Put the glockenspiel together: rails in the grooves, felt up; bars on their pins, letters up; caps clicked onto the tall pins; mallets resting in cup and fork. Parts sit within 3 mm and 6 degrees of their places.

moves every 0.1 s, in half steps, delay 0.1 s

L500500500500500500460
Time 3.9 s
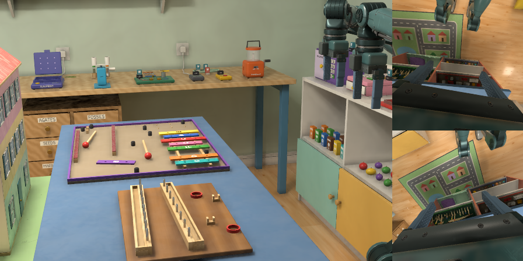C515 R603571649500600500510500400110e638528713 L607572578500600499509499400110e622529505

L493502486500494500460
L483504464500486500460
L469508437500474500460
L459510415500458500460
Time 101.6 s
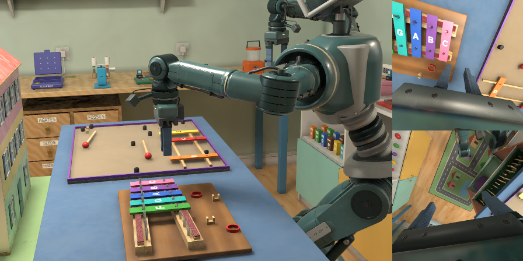C515 R572571740501600500447500415110e640528769 L480601571499600498480502598031e543554529

L502500633
L503500635
L502500633502500499500
L502500633
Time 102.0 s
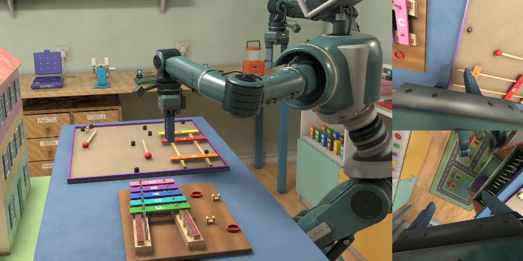C515 R573571740501600500447500415110e640528769 L480601600499600498480502598031e525558538

L502500633
L503500635e419512601
L503500635
L502500633502500499500
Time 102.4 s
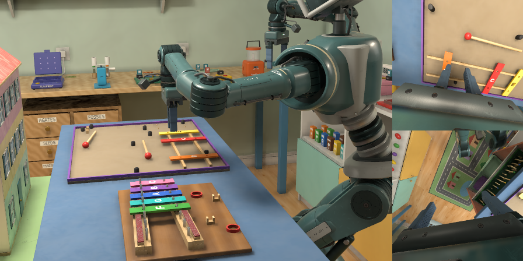C515 R572571740501600500447500415110e640528769 L481601629500600499480501598031e507562557

L504500632
L504500632
L502500633
L503500628
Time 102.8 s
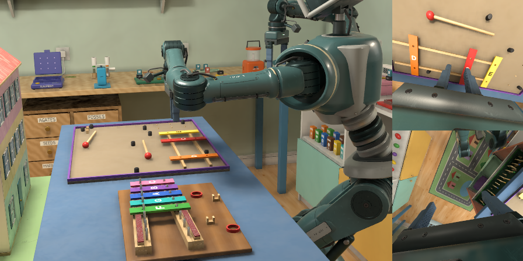C515 R573571740501600500447500415110e640528769 L481601658500600499480501598031e495564583

L502500620
L503504605
L501512587
L498518562
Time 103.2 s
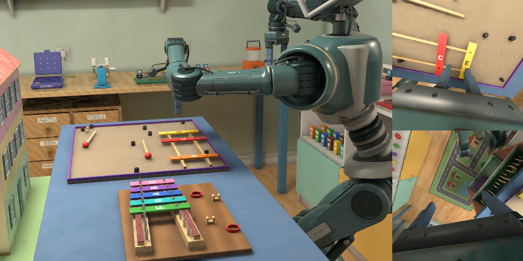C515 R573571740501600500447500415110e640528769 L482601682500600499480501598031e493563608

L499524534
L499522515
hold
hold
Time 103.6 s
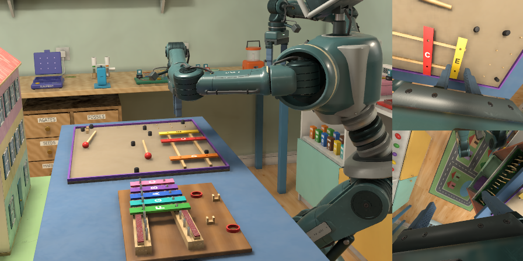C515 R572571740501600500447500415110e640528769 L481606689500600500480500598031e494564616

hold
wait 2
L500516500500500500507
L502534499
L502548499
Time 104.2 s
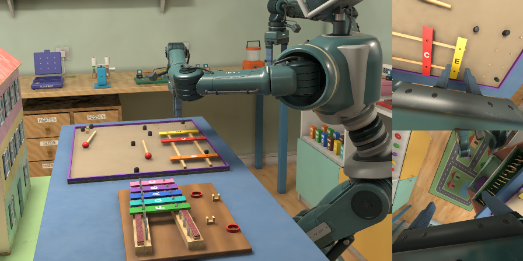C515 R573571740501600500447500415110e640528769 L482607689500600500480500598036e494565616

L500550500
L499548498499500498500
L499540498
L500530500
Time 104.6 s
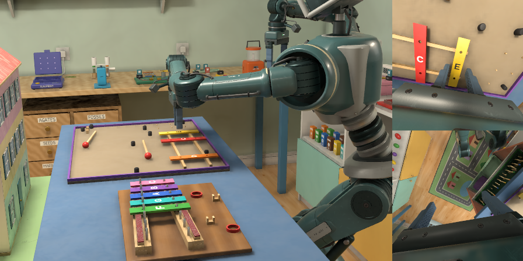C515 R573571740501600500447500415110e640528769 L482617689501600500480500598038e494570615

L500522500
hold
L500504500
hold
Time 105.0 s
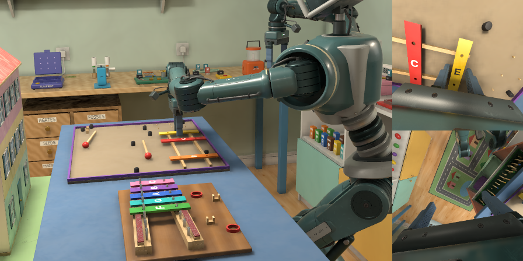C515 R573571740501600500447500415110e640528769 L482622689501600500480500598038e495572615

hold
hold
L500498500500500500462
hold
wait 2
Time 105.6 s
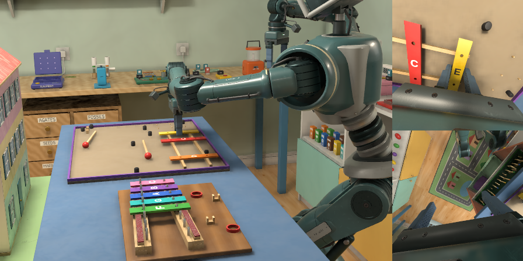C515 R573571740501600500447500415110e640528769 L482622689501600500480501598026e495572615

hold
hold
L502486499
L502460499
L500432487
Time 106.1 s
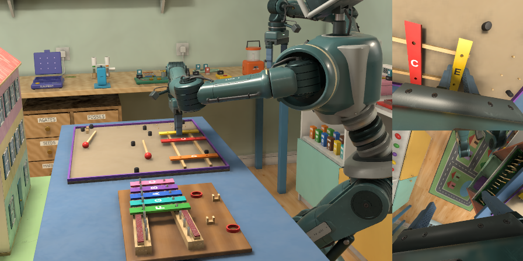C515 R572571740501600500447500415110e640528769 L482621689501600500480501598025e494571615

L500412464
L499420430
L498448397
L499478375e500488379
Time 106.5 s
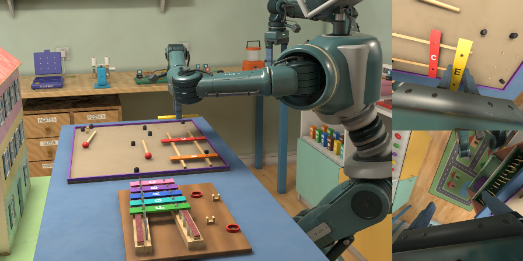C515 R573571740501600500447500415110e640528769 L482605681500600500480500598025e493565608

L500494367
L499500365
L499502365
L497502365
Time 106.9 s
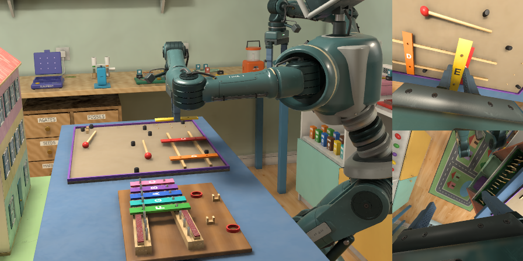C515 R573571740501600500447500415110e640528769 L482602650500600500480500598025e497563575

L500502367
L500502367
L497500365
L498500367
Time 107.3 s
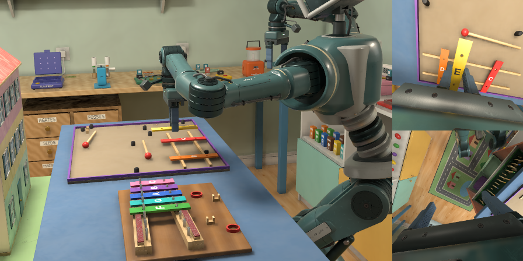C515 R572571740501600500447500415110e640528769 L482602621501600500480500598025e512561550

L498500367500500500500
L498500367
L498500367
L498500367
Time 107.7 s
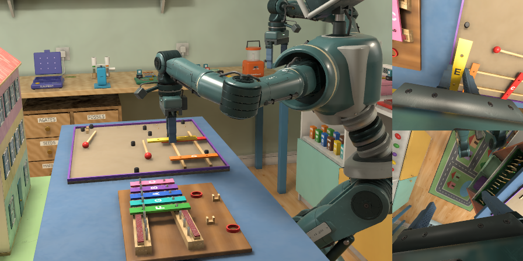C515 R573571740501600500447500415110e640528769 L481602592501600500480500598025e532557534

L498500367e582486461
L498502367e574492470
L498500367
L500500367
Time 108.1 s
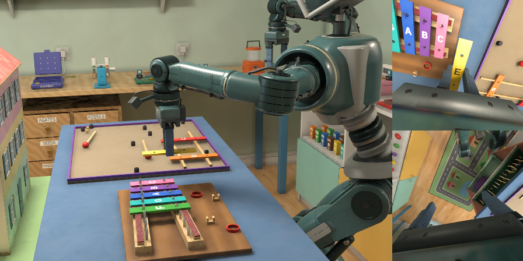C515 R573571740501600500447500415110e640528769 L481602567501600500480500598025e545554529

L500500367
L498500367e533498493
L498500367e518502496
L498502374e510500499
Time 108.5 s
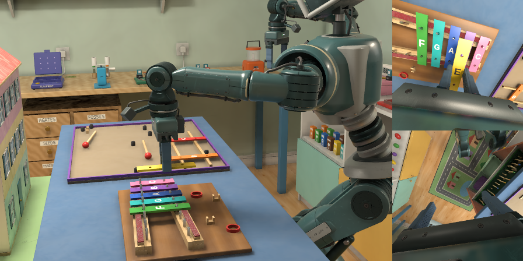C515 R573571740500600500447500415110e640528769 L481602535502600500480500598025e555553526

L499504382e498502501
L498510399
L497520418
L495526444
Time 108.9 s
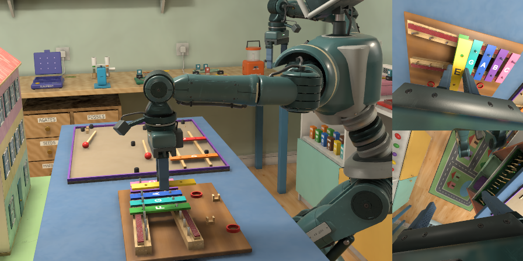C515 R573571740500600500447500415110e640528769 L481603513502600500480500598025e555553526

L496530472
L499524490
L499512498
hold
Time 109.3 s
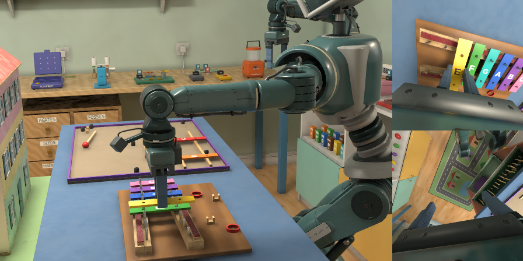C515 R572571740501600500447500415110e640528769 L481609505502600500480501598025e552553526

hold
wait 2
L499504503499500503500
L499510503
L501510502
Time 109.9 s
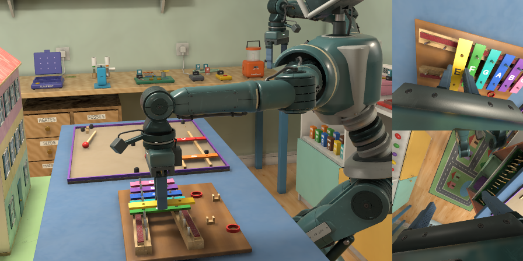C515 R572571740501600500447500415110e640528769 L481609505501600499480501598025e553553526

L501508502
L500508500
L500508500
L500510500498500501500
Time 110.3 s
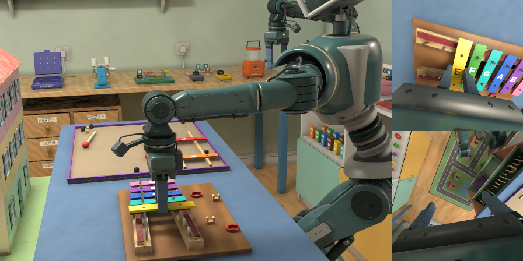C515 R573571740501600500447500415110e640528769 L481611505501600499480501598025e553554526

L500510500
L500510500
L498512501
L500510500
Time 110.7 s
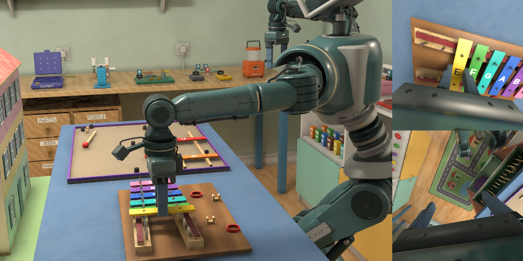C515 R572571740501600500447500415110e640528769 L481614505500600498480502598025e553554526

L500510500
L500510500
L500508500
hold
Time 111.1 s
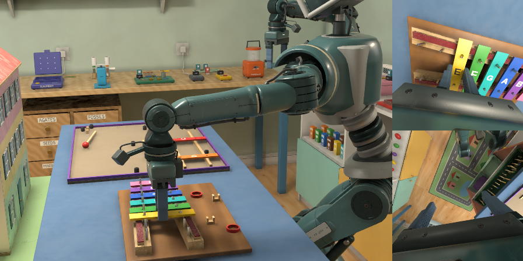C515 R572571740501600500447500415110e640528769 L481616505500600498480502598025e553554526

hold
L498500501500500500510
L498500501500500500506
hold
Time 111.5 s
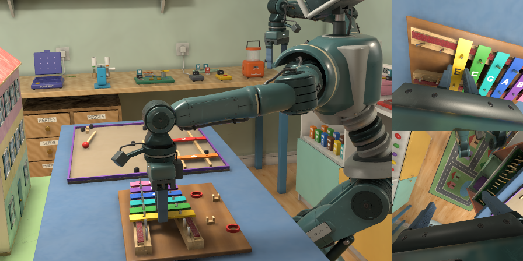C515 R573571740501600500447500415110e640528769 L481616505501600498480502598029e553554526

hold
L502486499
L502460499
L504440518e512498498
